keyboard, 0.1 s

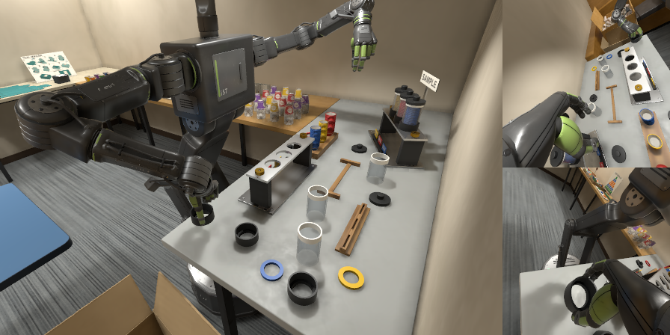R -171 496 570, 0 100 -1, -14 1 99, 61, tips 15 7 124, 24 83 125, 6 83 125, -9 41 57, -21 40 52. L 383 206 1024, 0 100 -1, 13 1 99, 46, tips 15 -16 124, 24 -77 126, 6 -77 125, -10 -41 66, -22 -39 60. Base. Camera 573, -3 53 85, 100 6 0

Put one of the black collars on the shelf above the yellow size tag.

R> d12 r17 w11 x15
